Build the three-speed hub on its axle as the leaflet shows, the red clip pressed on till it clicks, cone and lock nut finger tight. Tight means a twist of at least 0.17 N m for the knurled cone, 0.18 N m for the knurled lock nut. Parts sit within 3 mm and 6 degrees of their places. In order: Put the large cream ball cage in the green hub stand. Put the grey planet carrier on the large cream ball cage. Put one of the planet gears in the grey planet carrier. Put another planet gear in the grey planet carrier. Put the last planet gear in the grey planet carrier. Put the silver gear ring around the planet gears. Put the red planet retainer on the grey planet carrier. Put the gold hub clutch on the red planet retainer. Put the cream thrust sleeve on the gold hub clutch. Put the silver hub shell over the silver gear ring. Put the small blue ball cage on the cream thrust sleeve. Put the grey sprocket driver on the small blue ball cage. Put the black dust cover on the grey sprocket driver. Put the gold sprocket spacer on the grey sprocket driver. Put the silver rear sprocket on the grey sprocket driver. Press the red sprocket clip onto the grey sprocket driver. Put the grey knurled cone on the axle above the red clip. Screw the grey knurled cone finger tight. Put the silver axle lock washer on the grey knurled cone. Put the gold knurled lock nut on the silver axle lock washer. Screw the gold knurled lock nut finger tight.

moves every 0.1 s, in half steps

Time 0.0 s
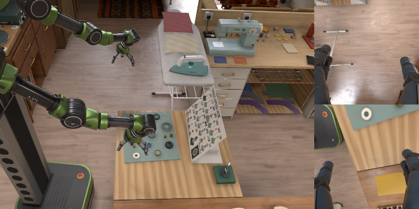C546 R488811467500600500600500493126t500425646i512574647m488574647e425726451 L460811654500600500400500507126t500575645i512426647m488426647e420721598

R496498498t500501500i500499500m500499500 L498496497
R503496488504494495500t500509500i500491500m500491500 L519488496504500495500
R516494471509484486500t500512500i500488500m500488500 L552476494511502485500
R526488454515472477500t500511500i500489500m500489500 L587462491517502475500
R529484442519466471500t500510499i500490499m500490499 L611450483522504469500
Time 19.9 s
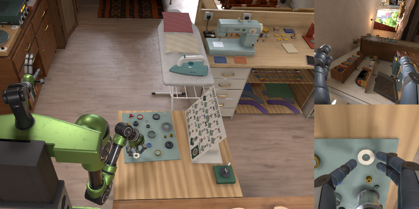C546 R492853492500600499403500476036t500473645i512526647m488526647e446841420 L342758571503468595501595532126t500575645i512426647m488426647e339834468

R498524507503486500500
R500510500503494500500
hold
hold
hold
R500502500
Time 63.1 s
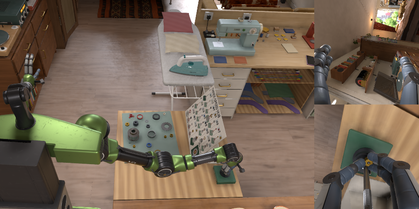C546 R623846462495600499413495451003t500490645i512510646m488509647e526800440 L342758570503468595501595532126t500575645i512426647m488426647e339834468

Rt500501500i500499500m500499500
Rt500499500i500501500m500501500
Rt500498500i500502500m500502500
Rt500497500i500503500m500503500
hold
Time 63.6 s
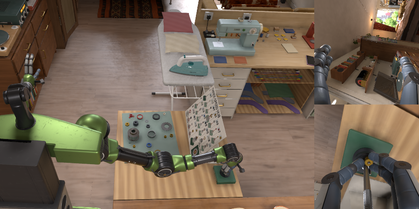C546 R623846462495600499413495451009t500487645i512513646m488512647e526800440 L342758571503468595501595532126t500575645i512426647m488426647e339834468

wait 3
Rm500501500
hold
Rt500499500
hold
hold
R498484497
R498470497
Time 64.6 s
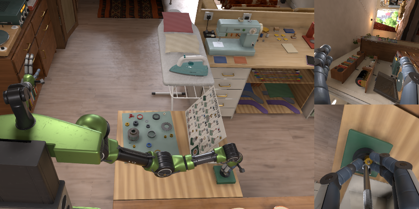C546 R623846462495600499413495451012t500485645i512514647m488514647e526800440 L342758571503468595501595532126t500575645i512426647m488426647e339834468

R498454487
R497442480
R497426480
R498408484
R499398491
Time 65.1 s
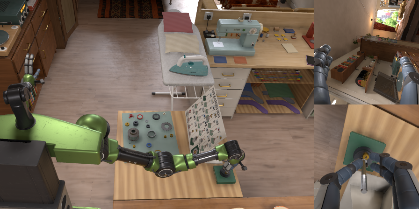C546 R623835459495600499413495451012t500485645i512514647m488514647e527798439 L342758570503468595501595532126t500575645i512426647m488426647e339834468

R495398496500498500500t500498500i500503500m500503500
R476412498500490500500
R451430501503478500500t500498500
R415456505503466500500
R385478509503460500500
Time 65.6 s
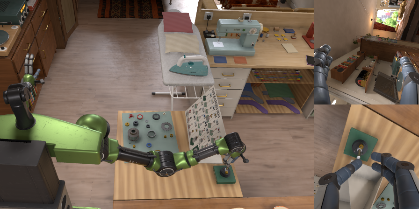C546 R618819459496600499417496444017t500483646i512516647m488517647e527798438 L342758571503468595501595532126t500575645i512426647m488426647e339834468

R363496516503456500500
R354508520503454500500
R350514525503454500500
R351518530503454500500
R350520533501456502500
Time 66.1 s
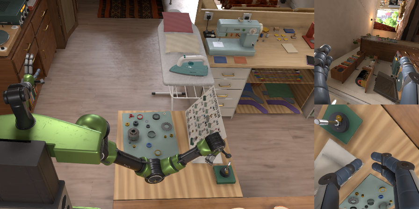C546 R592820463497600500437498423017t500483646i512517647m488517647e514815438 L342758571503468595501595532126t500575645i512426647m488426647e339834468

R353520536501458502500
R352522539501460502500
R355522542501460502500
R354524545501462502500
R357524548501464502500
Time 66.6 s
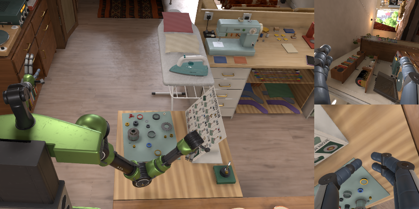C546 R564824471498600499459498409017t500483646i512517647m488517647e498827439 L342758571503468595501595532126t500575645i512426647m488426647e339834468

R358524549503464500500
R359526551503466500500
R359526554503466500500
R361528557500468500500
R362528559500466500500
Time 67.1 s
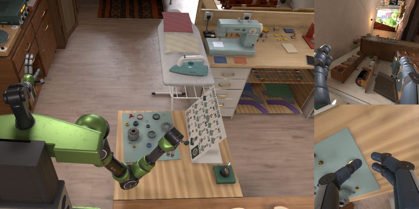C546 R538829481499600500480499402017t500483646i512517647m488517647e480835440 L342758570503468595501595532126t500575645i512426647m488426647e339834468

R366530561500462500500
R372530559501456502500
R379530559503452500500
R388530557503450500500
R397530556503448500500
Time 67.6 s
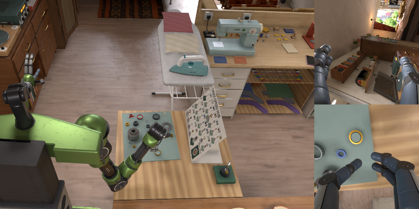C546 R514835492499600499508499400017t500483646i512517647m488517647e466839439 L342758571502468595501595532126t500575645i512426647m488426647e339834468

R405532552501448502500
R410532553501448502500
R415536553501448502500
R419538552503448500500
R425544550502448499500
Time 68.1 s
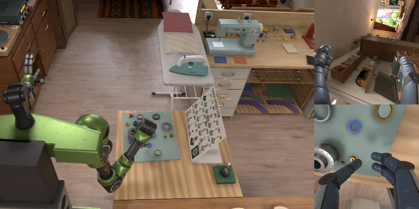C546 R497841503500600500541500409017t500483646i512517647m488517647e459840438 L342758571503468595501595532126t500575645i512426647m488426647e339834468

R433550544502448499500
R447558536500448500500
R463560527501452502500
R479546515501464502500
hold
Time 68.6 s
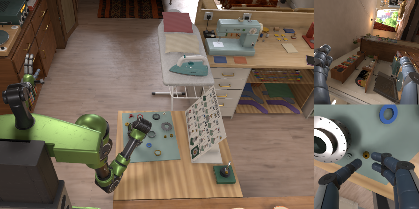C546 R488852509500600499568500427017t500483646i512517647m488517647e456841437 L342758571503468595501595532126t500575645i512426647m488426647e339834468

hold
hold
R499500498
R499500498
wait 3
R500500497
hold
hold
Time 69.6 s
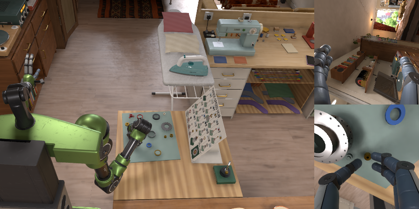C546 R487854510500600500571500430017t500483646i512517647m488517647e456841437 L342758571503468595501595532126t500575645i512426647m488426647e339834468

hold
R499502498
R499508498
R499514498
R499520498
R499522498
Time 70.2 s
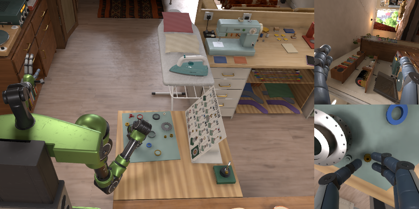C546 R487856510500600500571500430017t500483646i512517647m488517647e455841436 L342758571503468595501595532126t500575645i512426647m488426647e339834468

R499522498
R499518498
R500514500
hold
hold
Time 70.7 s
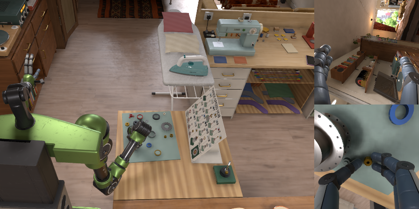C546 R487859510500600500571500430017t500483645i512517647m488517647e454841435 L342758570503468595501595532126t500575645i512426647m488426647e339834468

hold
Rt500505500i500495500m500494500
hold
Rt500505500i500495500
Rt500505500i500495500m500494500
Rt500505500i500495500m500494500
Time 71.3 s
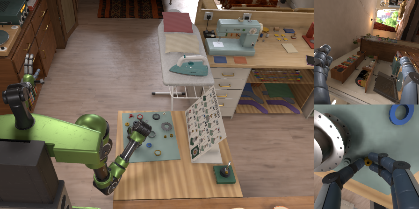C546 R487859510500600500571500430006t500488646i512511647m488511647e454841435 L342758570503468595501595532126t500575645i512426647m488426647e339834468

Rt500501500i500495500m500497500
Rt500503499i500498499m500497499
Rt500505497i500497498m500496498
hold
Rt500506498i500496498m500495498
hold
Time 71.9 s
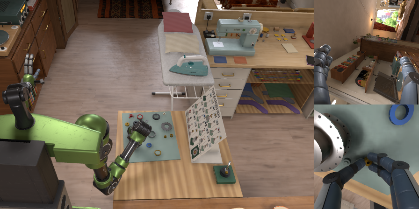C546 R487859510500600500571500430004t500489645i512510647m488510647e454841435 L342758571503468595501595532126t500575645i512426647m488426647e339834468

hold
R499490498
R499480496500502500500
R501464492500506500500
R507452485500514500500
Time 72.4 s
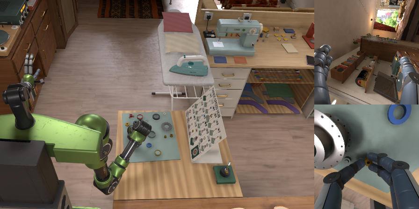C546 R487857510500600500570500429003t500489646i512510647m488510647e455841435 L342758571503468595501595532126t500575645i512426647m488426647e339834468

R518448467500526500500
R532448449500538500500
R546454431500546500500
R559460422500550500500
R570466416500552500500
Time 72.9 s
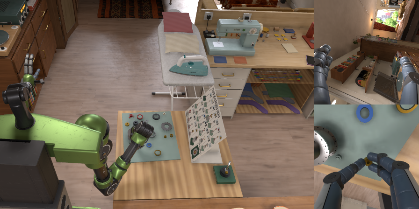C546 R494848501500600500553500415003t500489646i512510647m488510647e455841434 L342758570503468595501595532126t500575645i512426647m488426647e339834468

R579472415499552498500
R586476417499552498500
R591478421499552498500
R598480424499552498500
R606480425499550498500
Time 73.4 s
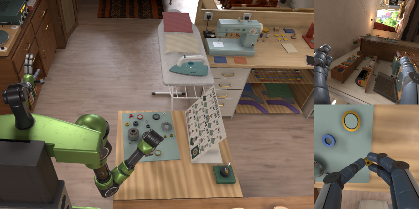C546 R510843486500600500521501402003t500489646i512510647m488510647e457841432 L342758570503468595501595532126t500575645i512426647m488426647e339834468

R617480427499548498500
R627480430499548498500
R635482434499548498500
R638484439499548498500
R641484446499548498500
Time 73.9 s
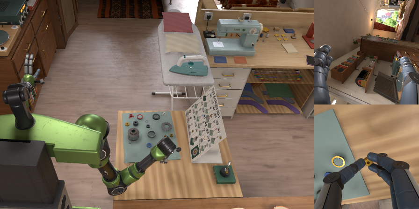C546 R534840473500600500489500401003t500489646i512510647m488510647e469839434 L342758571503468595501595532126t500575645i512426647m488426647e339834468

R643484452499548498500
R648486461499550498500
R648486469499550498500
R649486477499550498500
R650488485500552497500
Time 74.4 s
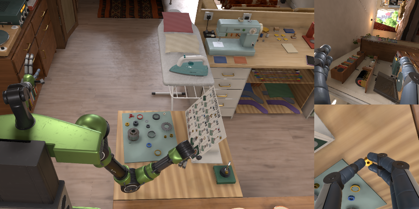C546 R562838466499600500458499409003t500489646i512510647m488510647e487833435 L342758570503468595501595532126t500575645i512426647m488426647e339834468

R651488493500552497500
R652490501500552497500
R652490508500550497500
R651492513500550497500
R647494519500548497500
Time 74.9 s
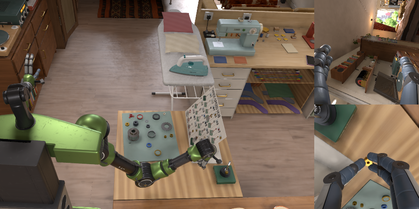C546 R590836466498600500430499428003t500489646i512510647m488510647e505822438 L342758570503468595501595532126t500575645i512426647m488426647e339834468

R643496522499544496500
R627502518499536496500
R611510510499526496500
R586520499500516497500
R560526491
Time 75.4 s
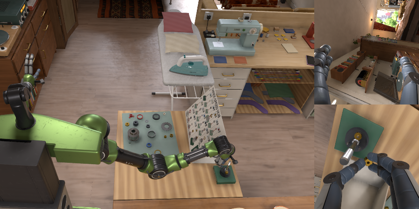C546 R614838469499600500416499446003t500489646i512510647m488510647e520808442 L342758571503468595501595532126t500575645i512426647m488426647e339834468

R535522490500504497500
hold
hold
hold
hold
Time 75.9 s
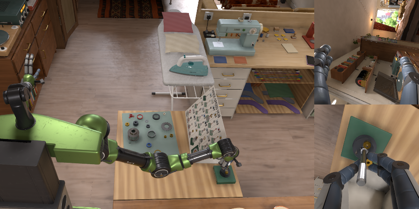C546 R619841467500600500415500448003t500489646i512510647m488510647e522805441 L342758571503468595501595532126t500575645i512426647m488426647e339834468

hold
R499498498
hold
R499498498498500501500
R500500500494500502500
R500502500
R500504500
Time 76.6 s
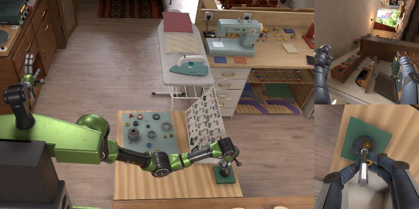C546 R619841468499600498415498448003t500489646i512510647m488510647e522804442 L342758570503468595501595532126t500575645i512426647m488426647e339834468

R499506498498500501500
R499506498
R496510498
R496512498
R496516498
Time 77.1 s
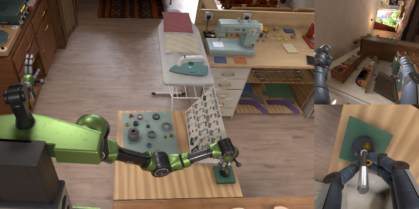C546 R619843468499600498415498448003t500490646i512510647m488510647e522804442 L342758570503468595501595532126t500575645i512426647m488426647e339834468

R499516498
R499514498
hold
hold
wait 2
Rt500503499i500498499m500497499
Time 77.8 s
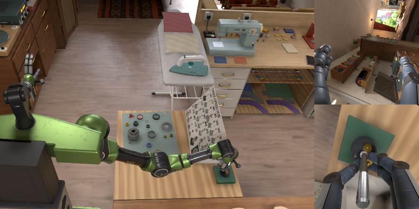C546 R619846468499600498415497448003t500490646i512510647m488510647e522805442 L342758570503468595501595532126t500575645i512426647m488426647e339834468

Rt500501500i500499500m500499500
Rt500498500i500501500m500502500
Rt500497500i500503500m500503500
Rt500496500i500504500m500504500
Rt500492500i500508500m500508500
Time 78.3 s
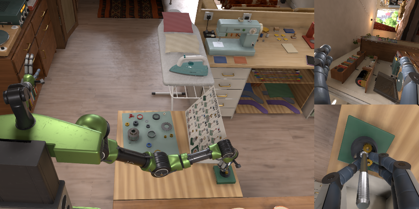C546 R619846468499600498415498448009t500487646i512513647m488513647e522805442 L342758571503468595501595532126t500575645i512426647m488426647e339834468

Rt500487500i500513500m500513500
Ri500510500
hold
hold
hold
hold
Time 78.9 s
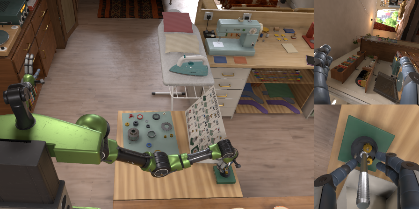C546 R619846468499600498415498448035t500474646i512525647m488526647e522805442 L342758570503468595501595532126t500575645i512426647m488426647e339834468

hold
hold
hold
hold
R496496498
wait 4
R504500505503500498500
R508502511505500496500
R507504517
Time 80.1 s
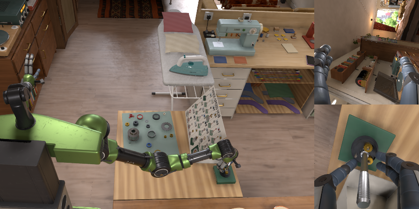C546 R620846468499600498415499448035t500474646i512525647m488526647e522805442 L342758570503468595501595532126t500575645i512426647m488426647e339834468

R503502518
R500500520
R500498520
R501496522502502499500
R504496519
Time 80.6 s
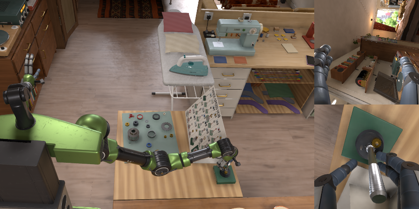C546 R620847472500600500415500448035t500474646i512525647m488526647e522804444 L342758570503468595501595532126t500575645i512426647m488426647e339834468

R507496517m500499499
R511496515500502500500
R512498513
R515498511i500499499
R517498510
